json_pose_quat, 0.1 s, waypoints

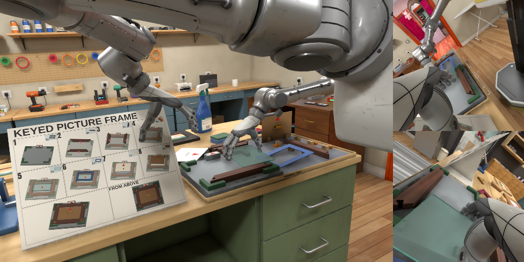R 575 -16 899, 0 0 -100, 17 99 0, 104, tips 8 -20 128, 25 120 131, 7 119 132, -11 120 128. L 465 324 1068, 0 0 -100, 5 100 0, 104, tips 7 24 126, 25 -126 126, 7 -127 126, -12 -127 123. Base. Camera -189 577 1266, 86 -44 -26, -47 -88 -7
{"right": {"position": [0.575, -0.016, 0.899], "rotation": [0.002, -0.085, -0.996, 0.000], "gripper": 0.104, "thumb": [0.008, -0.020, 0.128], "index": [0.025, 0.120, 0.131], "middle": [0.007, 0.119, 0.132], "ring": [-0.011, 0.120, 0.128]}, "left": {"position": [0.465, 0.324, 1.068], "rotation": [0.001, -0.026, -1.000, -0.001], "gripper": 0.104, "thumb": [0.007, 0.024, 0.126], "index": [0.025, -0.126, 0.126], "middle": [0.007, -0.127, 0.126], "ring": [-0.012, -0.127, 0.123]}, "base": [0.000, 0.000, 0.000]}

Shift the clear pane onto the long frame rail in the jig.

{"right": {"position": [0.566, -0.003, 0.922], "rotation": [0.001, -0.089, -0.996, -0.001], "thumb": [0.007, -0.001, 0.132], "index": [0.024, 0.105, 0.135], "middle": [0.007, 0.113, 0.132], "ring": [-0.011, 0.116, 0.129]}, "left": {"rotation": [0.001, -0.021, -1.000, 0.001], "gripper": 0.103, "thumb": [0.007, 0.025, 0.126], "ring": [-0.011, -0.128, 0.122]}}
